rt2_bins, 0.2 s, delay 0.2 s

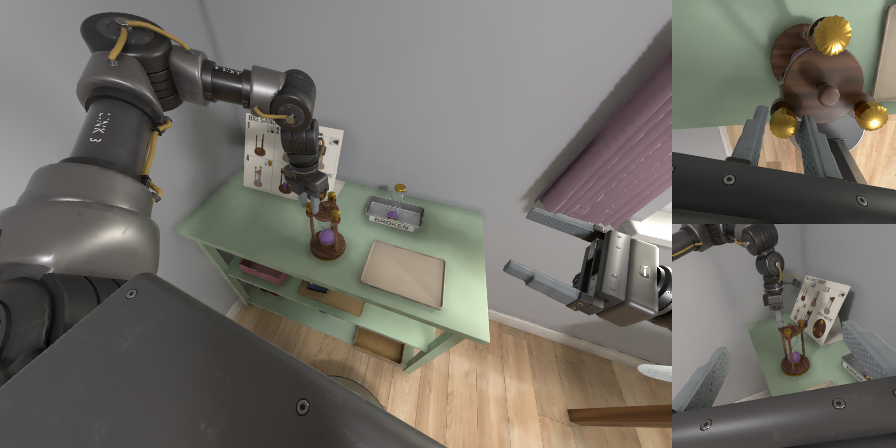R 427 -134 1184, 25 97 -7, 97 -24 8, 110. L 501 303 1005, 0 0 -100, -22 -98 0, 32. Camera 121 34 1451, 59 29 -75, 44 -90 0

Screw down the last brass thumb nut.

0 128 128 128 128 128 128 0 128 128 128 128 128 214 180
